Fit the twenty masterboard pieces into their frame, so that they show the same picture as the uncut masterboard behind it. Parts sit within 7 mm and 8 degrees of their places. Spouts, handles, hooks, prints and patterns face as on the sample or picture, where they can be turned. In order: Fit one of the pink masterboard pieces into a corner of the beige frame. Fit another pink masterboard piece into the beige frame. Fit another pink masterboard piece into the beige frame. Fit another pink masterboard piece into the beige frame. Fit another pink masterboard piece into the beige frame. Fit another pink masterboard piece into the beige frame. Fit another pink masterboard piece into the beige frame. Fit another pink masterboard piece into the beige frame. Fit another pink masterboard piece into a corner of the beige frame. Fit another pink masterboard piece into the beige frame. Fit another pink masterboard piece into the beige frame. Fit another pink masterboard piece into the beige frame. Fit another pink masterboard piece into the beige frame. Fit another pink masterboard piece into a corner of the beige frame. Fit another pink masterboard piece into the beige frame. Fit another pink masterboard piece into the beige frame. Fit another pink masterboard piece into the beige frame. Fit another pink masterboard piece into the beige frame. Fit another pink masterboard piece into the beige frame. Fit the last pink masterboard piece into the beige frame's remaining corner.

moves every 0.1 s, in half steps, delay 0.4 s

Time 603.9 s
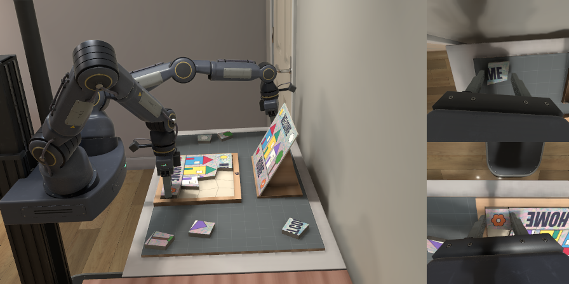C524 R459670551500600500492500600054e433558499 L554668660515599498484500401060e468601653

hold
R498492499500502500500
R499482497500504500506
R499476486500514500500
R497472469500530500500
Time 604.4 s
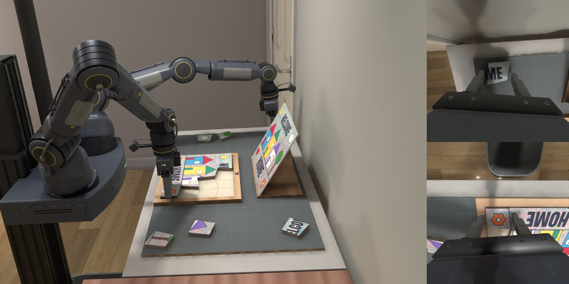C524 R459670551500600500492500600062e433558499 L554668660515599498484500401060e468601653

R496476445500554500500
R497486427500572500500
R497494418500580500500
R497498414500584500500
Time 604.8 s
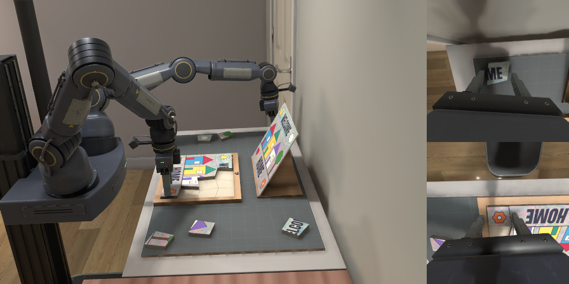C524 R459667549500600500497500600066e430556498 L554668660515599498484500401060e468601653

R498498409500590500500
R498498409500590500500
R497500411498588499500
R496500413497586501500
